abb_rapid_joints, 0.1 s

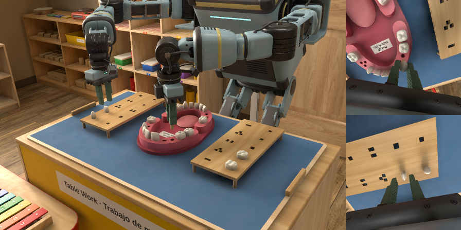R joints 126 43 -106 86 -85 78 -48, 579 -281 96, 0 0 -100, 100 -1 0, 28. L joints 118 11 -90 64 88 -89 18, 612 57 121, 0 0 -100, 58 81 0, 18. Torso joints 361. Base. Camera 1343 658 586, -70 -57 -43, -62 79 -5
T_ROB_R: MoveAbsJ [125.6,43.1,-106.2,85.9,-85.2,77.6,-47.6], vmax, fine, tool0;
T_ROB_R: g_MoveTo 27.7;
T_ROB_L: MoveAbsJ [117.8,10.8,-89.7,64.2,87.7,-88.9,17.6], vmax, fine, tool0;
T_ROB_L: g_MoveTo 17.6;
Set_torso [360.9];
Set_base [0.0,0.0,0.0];

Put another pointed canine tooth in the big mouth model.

T_ROB_R: MoveAbsJ [125.5,43.3,-106.2,85.7,-85.2,77.5,-49.1], vmax, fine, tool0;
T_ROB_L: MoveAbsJ [117.7,10.4,-89.7,63.6,87.6,-88.7,17.9], vmax, fine, tool0;
T_ROB_L: g_MoveTo 10.0;
Set_base [-0.1,0.0,0.0];
